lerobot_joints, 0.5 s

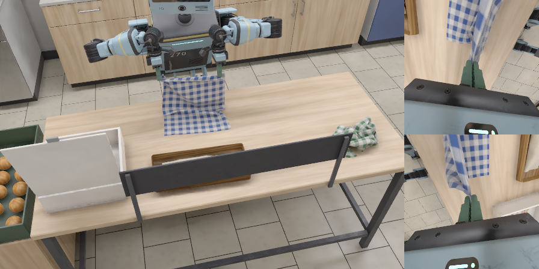R joints 141 45 -79 116 105 -102 -17, 447 -191 261, 19 1 -98, 98 -1 19, 2. L joints 142 33 -85 113 103 -96 -9, 450 112 231, 19 0 -98, -98 1 -19, 2. Torso joints 362. Base. Camera 1964 -249 1386, -69 12 -71, 20 98 -3
{"right_j1.pos": 141.0, "right_j2.pos": 45.5, "right_j3.pos": -78.9, "right_j4.pos": 115.7, "right_j5.pos": 104.7, "right_j6.pos": -102.4, "right_j7.pos": -16.7, "right_grip.pos": 2, "left_j1.pos": 142.0, "left_j2.pos": 33.0, "left_j3.pos": -85.4, "left_j4.pos": 113.5, "left_j5.pos": 102.7, "left_j6.pos": -96.1, "left_j7.pos": -9.1, "left_grip.pos": 2, "t1.pos": 361.7, "forward.pos": 0.0, "left.pos": 0.0, "turn_left.pos": 0.0}

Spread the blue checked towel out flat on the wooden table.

{"right_j1.pos": 146.4, "right_j2.pos": 41.8, "right_j3.pos": -77.0, "right_j4.pos": 106.2, "right_j5.pos": 98.7, "right_j6.pos": -104.2, "right_j7.pos": -23.5, "right_grip.pos": 0, "left_j1.pos": 147.6, "left_j2.pos": 30.8, "left_j3.pos": -83.3, "left_j4.pos": 105.0, "left_j5.pos": 97.9, "left_j6.pos": -98.4, "left_j7.pos": -15.7, "left_grip.pos": 0, "t1.pos": 362.9, "forward.pos": 0.0, "left.pos": 0.1, "turn_left.pos": 0.0}
